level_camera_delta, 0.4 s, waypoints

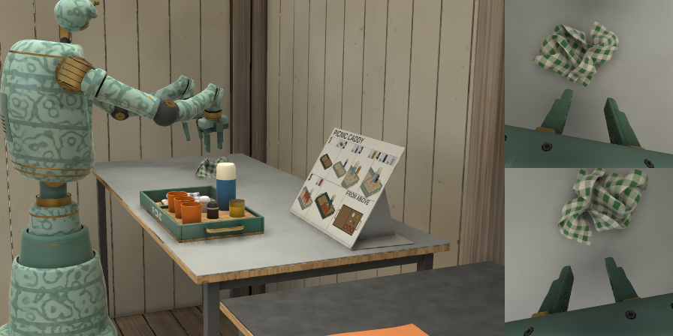R -146 432 2680, 1 98 22, 80 -14 59, 44. L -233 413 2832, 20 96 -18, -90 10 -43, 44. Base. Camera 556, 0 19 98, 100 0 0

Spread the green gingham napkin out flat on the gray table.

R500501500500499500500 L523511527502505497500
